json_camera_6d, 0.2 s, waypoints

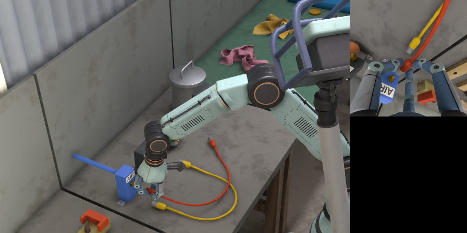R -80 244 1817, -11 73 67, -37 60 -71, 16, tips 0 -20 145, 11 9 144, -11 8 145. Base. Camera 1347, -5 -80 -60
{"arm": {"position": [-0.080, 0.244, 1.817], "rotation": [0.921, 0.326, -0.211, -0.374, 0.596, -0.711], "gripper": 0.016, "thumb": [0.000, -0.020, 0.145], "index": [0.011, 0.009, 0.144], "middle": [-0.011, 0.008, 0.145]}, "base": [0.000, 0.000, 0.000]}

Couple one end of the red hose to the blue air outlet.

{"arm": {"position": [-0.086, 0.241, 1.819], "rotation": [0.918, 0.331, -0.218, -0.382, 0.594, -0.708], "gripper": 0.021, "thumb": [0.000, 0.010, 0.128], "index": [-0.020, -0.011, 0.117], "middle": [0.019, -0.012, 0.117]}, "base": [0.000, 0.000, 0.000]}
